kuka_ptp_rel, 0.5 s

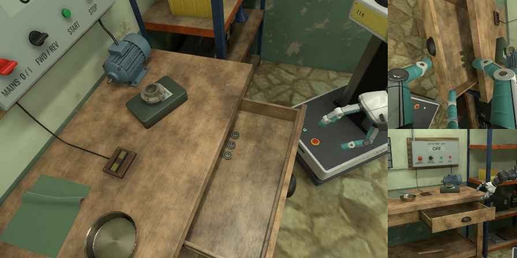R joints -48 37 37 -43 -74 134, 557 324 261, 67 -24 -71, 4 -94 35, 89, tips 0 -53 147, 45 26 147, -45 26 147. Torso joints 676. Camera 986 578 882, -10 -58 -81, -92 37 -15

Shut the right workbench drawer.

GRIP(89.3)
SET_torso({t1 -47.9})
